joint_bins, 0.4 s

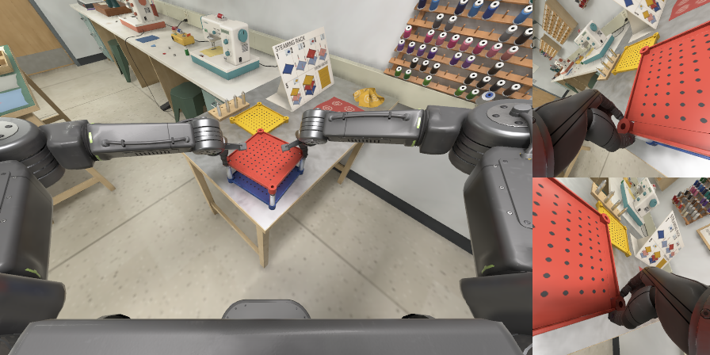R joints 96 33 -110 98 51 -65 67, 594 -129 113, 3 -22 -97, 99 15 0, 12, tips 13 22 104, 13 54 105, 6 38 53, -9 36 47, -18 35 43. L joints 92 40 -105 108 48 -71 88, 556 134 113, 0 -1 -100, -99 -14 0, 12, tips 14 -21 104, 13 -53 106, 5 -38 53, -9 -36 47, -18 -35 43. Torso joints 701. Base. Head 0 52. Camera 130 0 564, 61 0 -79, 0 -100 0

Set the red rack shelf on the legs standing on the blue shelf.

128 129 128 130 125 128 130 0 128 128 128 128 128 128 128 128 128 128 128 128 128 128 128 127 127 128 129 125 128 130 0 128 128 128 128 128 128 128 128 128 128 128 128 128 128 128 128 128 128 128 128 128
